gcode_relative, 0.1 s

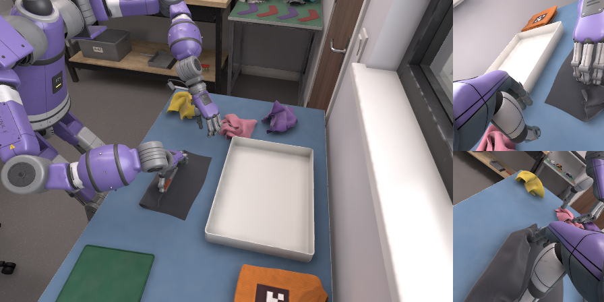R 480 -130 29, 0 1 -100, 4 100 1, 96, tips 16 -21 118, 21 114 120, 4 115 121, -12 115 117. L 545 62 88, 0 0 -100, -82 57 1, 39, tips 14 -20 124, 21 -74 125, 4 -74 125, -13 -75 122. Base. Camera 790 -712 762, -15 71 -69, 97 24 3

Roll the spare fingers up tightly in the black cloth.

T1 G91 G1 X-0.2 Y0.0 Z-2.6
T2 G91 G1 X0.0 Y0.0 Z0.0 A0.0 B0.0 C0.0 S39.5
